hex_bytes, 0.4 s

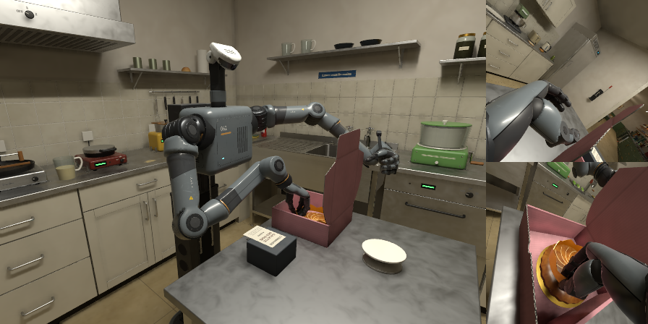R 205 449 904, 0 100 0, 99 0 13, 0, tips 17 36 123, 24 54 125, 6 52 123, -13 52 121. L 509 257 932, -87 9 -48, -49 -1 87, 47, tips 17 -15 124, 26 -78 125, 6 -79 125, -15 -79 121. Base. Camera 512, 0 26 97, 100 1 0

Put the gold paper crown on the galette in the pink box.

8027F88B3800800800FFF7F578382B80C85A82A80081380A80181A807800800800800800800827800800800800800800800800800800800800800800800
